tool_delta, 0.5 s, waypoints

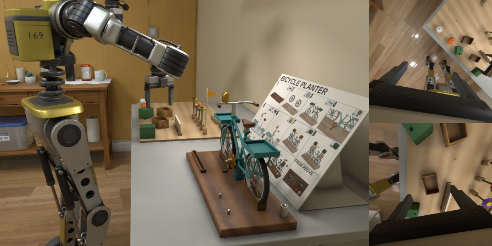R -102 293 1192, 0 100 0, 85 0 52, 94. L -340 23 1468, 0 100 0, 65 0 -76, 110. Base. Camera 404, 0 30 95, 100 -1 0

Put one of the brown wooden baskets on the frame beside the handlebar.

R499501574499501501480 L500500500 B500500500
